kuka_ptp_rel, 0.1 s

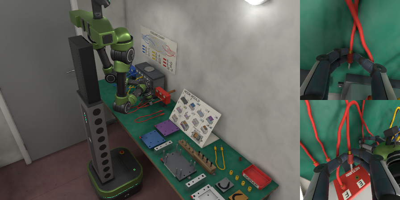R joints -31 -15 110 -18 -90 -48, 391 -38 932, 32 45 -84, 3 88 48, 8, tips 0 -13 144, 12 10 146, -12 13 146. L joints -29 6 72 -35 -99 -52, 444 94 837, 8 1 -100, -10 100 0, 8, tips 0 14 144, 12 -10 145, -12 -12 146. Torso joints 793. Base. Camera -520 -1490 2150, 44 69 -57, 84 -54 -1

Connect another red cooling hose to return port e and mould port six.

R: GRIP(0.0)
L: PTP_REL {A1 -0.15, A2 -0.33, A3 1.11, A4 -0.02, A5 -0.73, A6 -0.33}
L: GRIP(0.0)
